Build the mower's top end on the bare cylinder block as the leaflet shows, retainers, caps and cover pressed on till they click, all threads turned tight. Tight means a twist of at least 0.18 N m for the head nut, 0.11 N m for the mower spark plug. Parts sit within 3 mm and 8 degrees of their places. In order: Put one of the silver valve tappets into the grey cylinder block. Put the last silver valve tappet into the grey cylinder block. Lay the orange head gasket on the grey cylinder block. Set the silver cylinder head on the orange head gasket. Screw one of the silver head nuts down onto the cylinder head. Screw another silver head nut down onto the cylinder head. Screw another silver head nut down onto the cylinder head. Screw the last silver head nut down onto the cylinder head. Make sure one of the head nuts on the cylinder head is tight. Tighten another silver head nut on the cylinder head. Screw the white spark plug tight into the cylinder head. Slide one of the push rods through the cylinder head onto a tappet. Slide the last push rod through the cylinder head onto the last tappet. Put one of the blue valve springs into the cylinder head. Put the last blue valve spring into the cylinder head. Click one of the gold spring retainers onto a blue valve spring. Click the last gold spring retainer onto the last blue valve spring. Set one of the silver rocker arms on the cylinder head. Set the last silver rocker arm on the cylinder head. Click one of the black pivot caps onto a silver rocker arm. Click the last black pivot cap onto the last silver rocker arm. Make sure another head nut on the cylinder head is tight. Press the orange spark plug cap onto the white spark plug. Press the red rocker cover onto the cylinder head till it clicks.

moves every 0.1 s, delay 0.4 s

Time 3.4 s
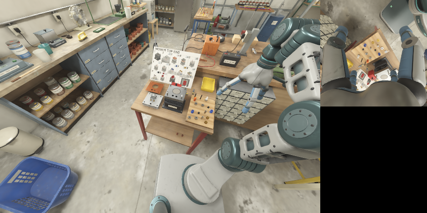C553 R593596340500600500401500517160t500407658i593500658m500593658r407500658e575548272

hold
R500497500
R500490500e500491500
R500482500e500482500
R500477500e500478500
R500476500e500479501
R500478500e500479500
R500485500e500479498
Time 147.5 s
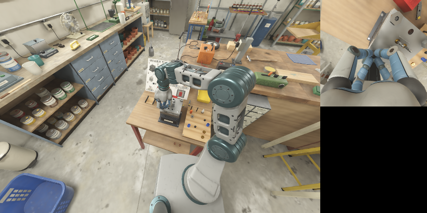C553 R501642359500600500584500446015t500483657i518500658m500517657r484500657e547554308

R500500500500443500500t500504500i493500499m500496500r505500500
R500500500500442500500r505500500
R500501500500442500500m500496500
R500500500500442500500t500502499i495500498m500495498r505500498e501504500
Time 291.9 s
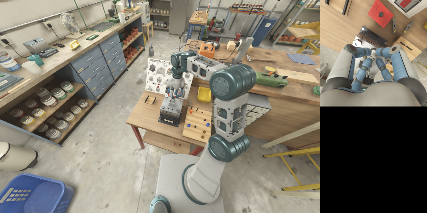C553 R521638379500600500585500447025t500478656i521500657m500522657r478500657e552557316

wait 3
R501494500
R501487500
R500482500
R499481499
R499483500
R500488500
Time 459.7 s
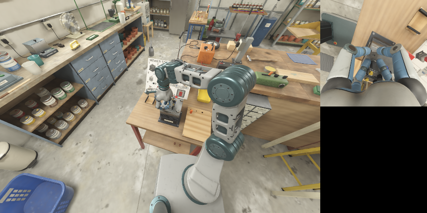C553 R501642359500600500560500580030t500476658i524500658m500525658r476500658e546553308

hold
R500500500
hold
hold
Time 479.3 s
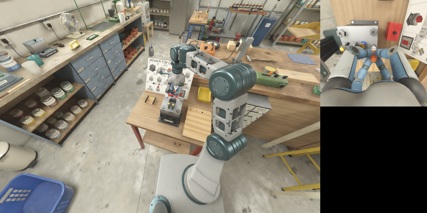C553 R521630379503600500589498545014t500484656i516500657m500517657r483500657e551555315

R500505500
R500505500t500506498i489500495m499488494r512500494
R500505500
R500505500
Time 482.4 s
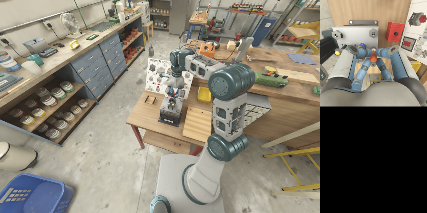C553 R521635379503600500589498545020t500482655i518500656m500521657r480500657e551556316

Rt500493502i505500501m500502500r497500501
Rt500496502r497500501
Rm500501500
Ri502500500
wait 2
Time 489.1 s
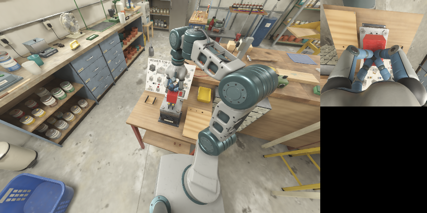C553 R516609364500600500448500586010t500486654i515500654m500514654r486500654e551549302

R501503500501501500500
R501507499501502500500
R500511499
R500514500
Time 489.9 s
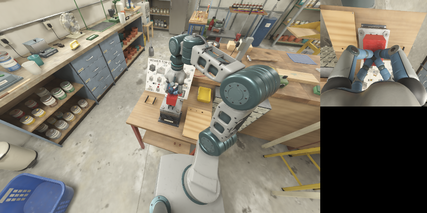C553 R516615364500600501450499587010t500486654i515500654m500514654r486500654e552549301

R500513500
R500509500
R500504500
hold
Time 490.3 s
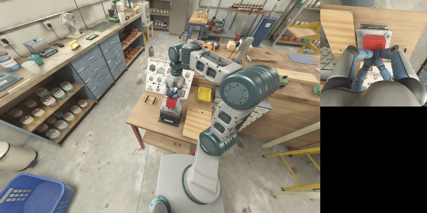C553 R516622364500600501450499587010t500485654i515500654m500514654r486500654e552549302

hold
R500500500
R500502500t500509495i481501489r520501488
R500503500i481501489r520501488
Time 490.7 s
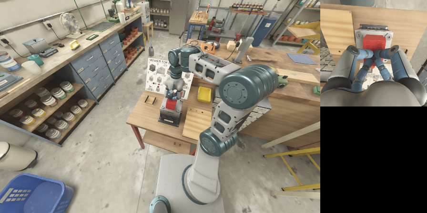C553 R516626364500600501450499587010t500486655i515500654m500514654r486500654e552549302

R500503500i481501489r520501488
R500503499i481501488r520501487
R501503499i481501488r520501487
R501503500i481501488r520501487
Ri481501488r520501487
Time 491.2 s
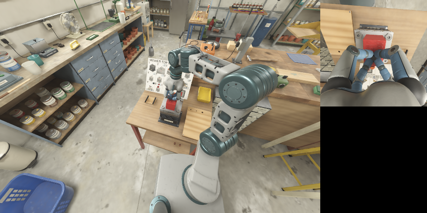C553 R516627364500600501450499587010t500486654i515500654m500514654r486500654e552549302

Ri481501488r520501487
R500500500i481501488r520501487
Ri481501488r520501487
Ri481502488r520502487
Ri481502488r520502487
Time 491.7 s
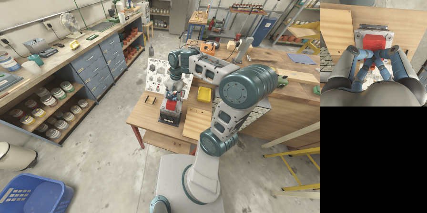C553 R516628364500600501450499587010t500486654i515500654m500514654r486500654e552549302

Ri481502488r520502487
Ri481502488r520502487
R500501500t500512493i477502485m499477485r524502484
R500503500i476502485m499476485r525502484
R500505500i476502484m499476484r525502483
R500507500i476502484r525502483
R500508500i476502484m499476484r525502483
R500509500i477502485r525502484
Rt500514492r524500484
R500509500
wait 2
R500504500t500507496i488500493m500487493r513500493
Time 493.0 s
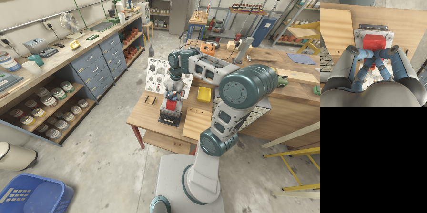C553 R516628365500600501450499587009t500486654i514500654m500514654r486500654e552549303

R500500500t500499500i500500501m500499500r499500500
R500499500t500498500i502500500m500502500r498500500
Rt500497500i504500500m500504500r496500500
hold
Rt500498500
Rt500499500i500500499m500501500
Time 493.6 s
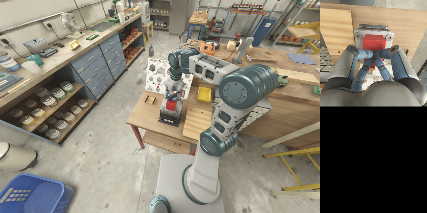C553 R516628364500600501450499587011t500485654i515500654m500515655r485500654e552549302

Ri499500500
R500498500t500499500i501500500m500501500r499500500
R500491500
R501484499t500495502i506500502m500506502r495500502
R510477493t500493502i507500502m500507502r493500502
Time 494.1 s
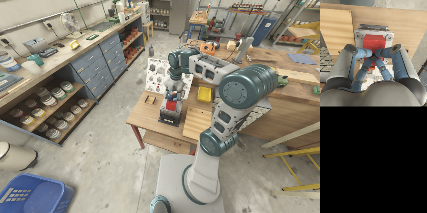C553 R516628364500600501450499587018t500482654i518500654m500518654r481500654e552549302

R521474486t500492502i508500502m500508502r492500502
R533477478t500494501i506500502m500506501r493500501
R540483474t500495501i506500502m500506501r494500501
R539491474
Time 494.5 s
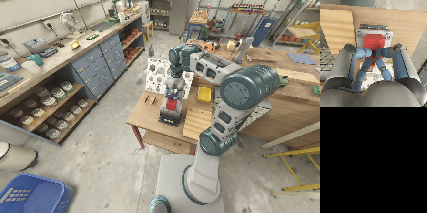C553 R517623364500600501450499587024t500479655i521500655m500521655r479500655e552549302

R534498477t500497501i504500501m500504501r497500501
R523505485
R513509492498500499500
R505507497t500499500r499500500
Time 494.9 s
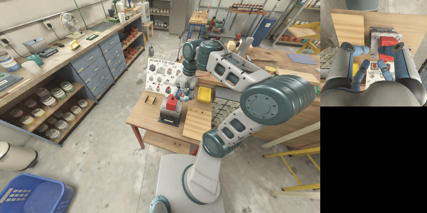C553 R531614354500600501450498587039t500471657i529500657m500529657r471500657e561548290

hold
R500500500500500500500
R500500500
hold
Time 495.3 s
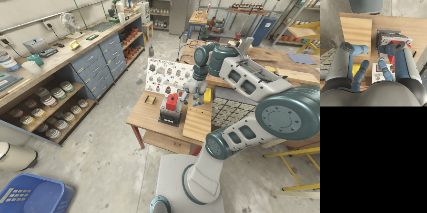C553 R540616348500600500450500587044t500469658i532500658m500532658r469500658e567548282

hold
hold
hold
hold
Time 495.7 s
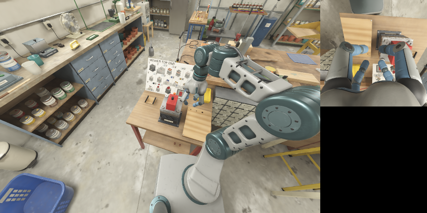C553 R540617348500600500450500587045t500468657i532500658m500532658r468500657e567548282

hold
hold
hold
hold
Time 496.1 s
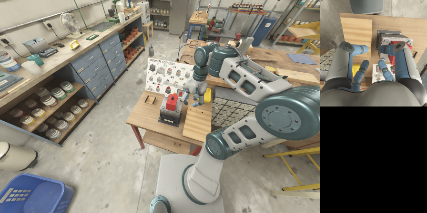C553 R540617348500600500450500587045t500468657i532500658m500532658r468500657e567548282

done
